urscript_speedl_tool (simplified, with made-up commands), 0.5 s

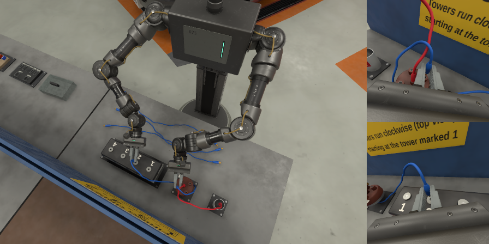R -309 1044 256, -11 43 -90, -99 0 12, 13. L -71 1038 119, -11 43 -89, -99 -1 12, 13. Base. Camera 1191, -4 91 41, 100 4 0

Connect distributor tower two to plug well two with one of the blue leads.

right: speedl(in_tool([-0.033, 0.000, 0.015, 0.00, 0.01, 0.00]), a=5)
right: rq_move(255)
left: speedl(in_tool([-0.033, 0.000, 0.015, 0.01, 0.02, 0.01]), a=5)
left: rq_move(255)
set_base([0.000, 0.000, 0.000])
